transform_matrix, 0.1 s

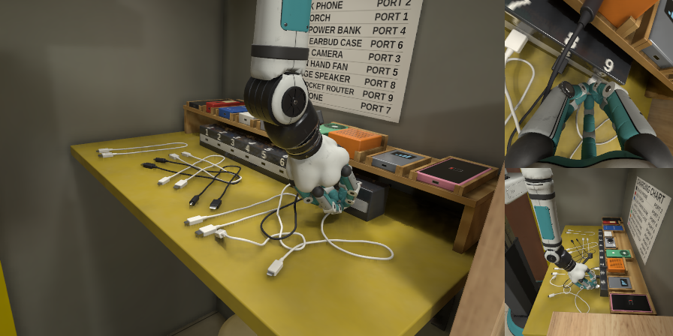R 529 -247 40, 65 -5 -76, -30 -94 -19, 8, tips 0 -12 148, 11 -3 147, 8 10 148, -7 10 147, -11 -4 147. Base. Camera 28 -582 300, 62 71 -34, 77 -64 5
matrix: 0.701 -0.298 0.648 0.529 -0.349 -0.936 -0.052 -0.247 0.622 -0.189 -0.760 0.040; gripper: 0.008; thumb: 0.000 -0.012 0.148; index: 0.011 -0.003 0.147; middle: 0.008 0.010 0.148; ring: -0.007 0.010 0.147; little: -0.011 -0.004 0.147
base: 0.000 0.000 0.000

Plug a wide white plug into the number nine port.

matrix: 0.698 -0.297 0.652 0.531 -0.348 -0.936 -0.054 -0.248 0.626 -0.189 -0.757 0.041; gripper: 0.000; thumb: 0.000 -0.010 0.147; index: 0.010 -0.003 0.147; middle: 0.007 0.008 0.147; ring: -0.005 0.000 0.142; little: -0.002 0.004 0.141
